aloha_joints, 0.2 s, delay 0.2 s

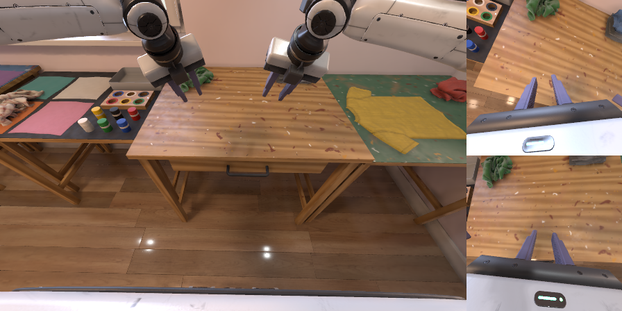R joints 102 33 -92 91 77 -73 -109, 619 -115 1028, 51 12 -85, -11 -97 -20, 40. L joints 112 32 -104 94 80 -70 -89, 612 135 1029, 53 -3 -85, 37 -89 26, 38. Torso joints 340. Base. Camera 145 1 1304, 64 1 -77, 1 -100 0
[1.948, 0.561, -1.820, 1.634, 1.404, -1.214, -1.560, 0.30, 1.782, 0.568, -1.603, 1.592, 1.344, -1.268, -1.902, 0.31, 0.340, 0.000, 0.000, 0.000]

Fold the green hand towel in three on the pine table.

[1.945, 0.557, -1.820, 1.629, 1.404, -1.213, -1.562, 0.30, 1.780, 0.567, -1.604, 1.588, 1.344, -1.266, -1.905, 0.31, 0.340, 0.055, 0.000, -0.002]
